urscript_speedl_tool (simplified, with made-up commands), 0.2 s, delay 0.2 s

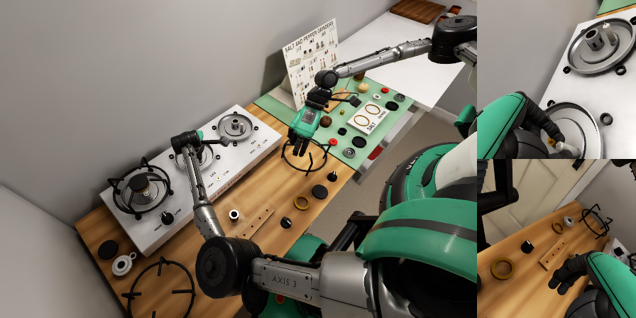R 224 605 491, 1 100 0, -51 0 -86, 40, tips 15 19 125, 24 74 126, 7 75 126, -10 41 66, -21 39 59. L -126 665 503, -3 100 2, 9 2 -100, 4, tips 17 -32 125, 16 -57 126, 6 -46 63, -11 -43 56, -22 -42 51. Base. Camera 790, 2 81 59, 100 -2 0

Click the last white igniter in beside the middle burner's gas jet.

right: speedl(in_tool([0.000, 0.000, 0.000, 0.00, 0.00, 0.00]), a=5)
right: rq_move(149)
right: set_thumb([0.000, 0.000, 0.000])
right: set_index([0.000, 0.000, 0.000])
right: set_middle([0.000, 0.000, 0.000])
right: set_ring([0.000, 0.000, 0.000])
right: set_little([0.000, 0.000, 0.000])
left: speedl(in_tool([0.000, 0.000, 0.000, 0.00, 0.00, 0.00]), a=5)
left: rq_move(216)
left: set_thumb([-0.005, 0.044, 0.000])
left: set_index([-0.001, -0.044, -0.001])
left: set_middle([0.000, 0.010, 0.030])
left: set_ring([0.001, 0.000, 0.017])
left: set_little([-0.003, 0.001, 0.005])
set_base([0.000, 0.000, 0.00])
